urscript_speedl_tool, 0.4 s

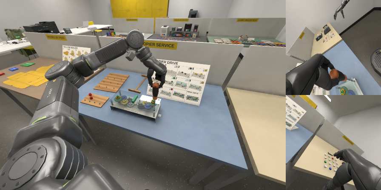R 565 366 -19, 24 91 35, 51 -42 75, 96, tips 15 -12 123, 21 106 124, 4 106 125, -13 107 122, -28 104 102. L 60 300 429, 0 100 0, -96 0 29, 12, tips 15 -26 124, 16 -60 125, 7 -45 62, -11 -43 56, -22 -42 51. Base. Head 37 38. Camera 588, -2 64 77, 100 3 0

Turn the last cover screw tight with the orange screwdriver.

speedl(in_tool([0.000, 0.000, 0.000, 0.00, 0.00, 0.00]), a=5) # right
rq_move(0) # right
set_thumb([0.000, 0.000, 0.000]) # right
set_index([0.000, 0.000, 0.000]) # right
set_middle([0.000, 0.000, 0.000]) # right
set_ring([0.000, 0.000, 0.000]) # right
set_little([0.000, 0.000, 0.000]) # right
speedl(in_tool([0.000, 0.001, -0.010, 0.00, -0.01, -0.09]), a=5) # left
rq_move(255) # left
set_thumb([0.000, 0.000, 0.000]) # left
set_index([0.000, 0.000, 0.000]) # left
set_middle([0.000, 0.000, 0.000]) # left
set_ring([0.000, 0.000, 0.000]) # left
set_little([0.000, 0.000, 0.000]) # left
set_base([0.000, 0.000, 0.000])
set_head([0.00, 0.00])
